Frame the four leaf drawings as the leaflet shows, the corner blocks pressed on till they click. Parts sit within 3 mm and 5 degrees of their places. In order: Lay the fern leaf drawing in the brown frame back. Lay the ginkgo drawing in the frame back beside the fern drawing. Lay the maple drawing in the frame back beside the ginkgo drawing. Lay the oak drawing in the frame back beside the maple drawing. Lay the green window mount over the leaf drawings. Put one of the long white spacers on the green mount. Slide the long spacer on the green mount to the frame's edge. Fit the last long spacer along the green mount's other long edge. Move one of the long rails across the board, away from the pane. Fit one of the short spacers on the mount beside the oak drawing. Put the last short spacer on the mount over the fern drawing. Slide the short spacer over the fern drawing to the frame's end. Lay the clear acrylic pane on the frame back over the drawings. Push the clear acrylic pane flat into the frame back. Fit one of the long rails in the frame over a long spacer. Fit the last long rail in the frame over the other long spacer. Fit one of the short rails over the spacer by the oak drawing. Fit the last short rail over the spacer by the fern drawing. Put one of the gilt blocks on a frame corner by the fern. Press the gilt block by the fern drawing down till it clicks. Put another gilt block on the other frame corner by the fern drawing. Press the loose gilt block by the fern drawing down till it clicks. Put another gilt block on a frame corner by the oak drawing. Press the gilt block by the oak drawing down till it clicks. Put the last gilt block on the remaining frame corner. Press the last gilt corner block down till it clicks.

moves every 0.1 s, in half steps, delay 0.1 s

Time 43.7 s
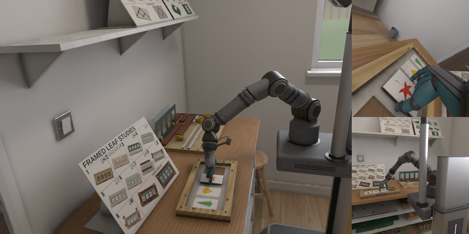C521 R522666503500600501474501403039t513503605i512573606m505537559e592578535

Ri500501500
hold
hold
Ri500502500m500500501
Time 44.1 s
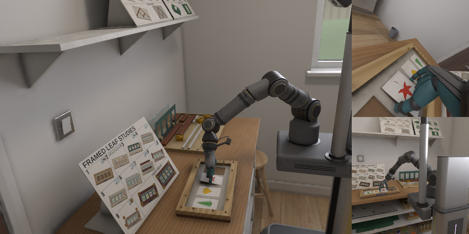C521 R522666503500600501474501403041t513502605i512574606m505537559e592578535

R501492503i500503500m500500502
R501482503t500499500
R501472503m500500502
R501472503
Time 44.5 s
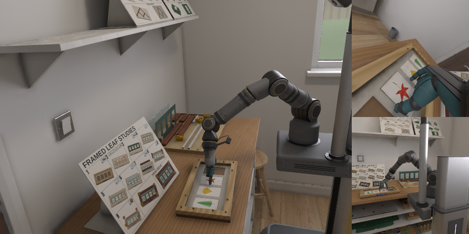C521 R522664503500600501474501403043t513502605i512577606m505537561e593578535

R501476503
hold
hold
hold
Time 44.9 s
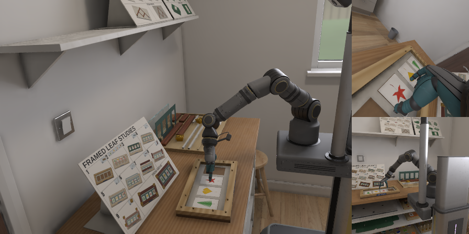C521 R522661504500600501474501403043t513501605i512577606m505537562e594576536

hold
Ri501501500
Rt500497500i501504500
Rt500493499i500508499
Rt500490499i500510498
Rt500491499
Ri500504499
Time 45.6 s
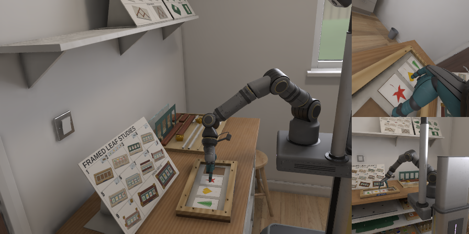C521 R522661504500600501474501403056t513493604i513586604m505537562e594576536

hold
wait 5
R499474502t500508501i500492501
R499446502t500511498i500487494e518482500
R499416502t500512494i500491496e526472502
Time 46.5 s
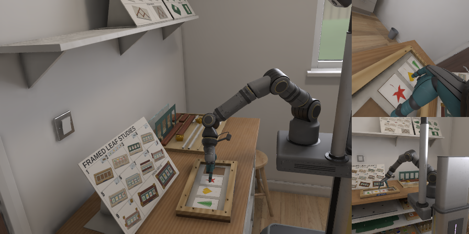C521 R522660504500600501474501403058t513491604i513587604m505537562e594576536

R502404501t500506494i500495494e529470504
R501412503t500504494i500498496e526474507
R501430503t500502500i500497499e520482506
R501458503t500501498i500499498
